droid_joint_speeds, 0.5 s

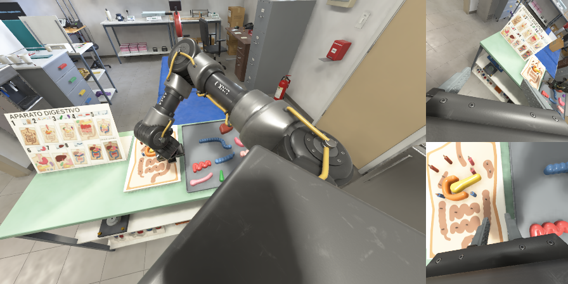R joints 100 19 -131 117 -69 -29 39, 511 -247 920, 39 -24 -89, -52 -86 0, 33. L joints 61 115 -43 143 -42 8 -44, 375 432 1214, 72 -30 -63, -13 -95 29, 110. Torso joints 795. Base. Head -50 49. Camera 100 -59 1488, 42 -51 -75, -77 -64 0

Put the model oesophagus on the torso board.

[-0.07, 0.20, -0.06, 0.44, 0.04, -0.63, -0.48, 0.70, 0.00, 0.00, 0.02, 0.00, -0.01, 0.01, 0.01, 0.00, -0.003, 0.000, 0.000, 0.000, 0.00, 0.00]
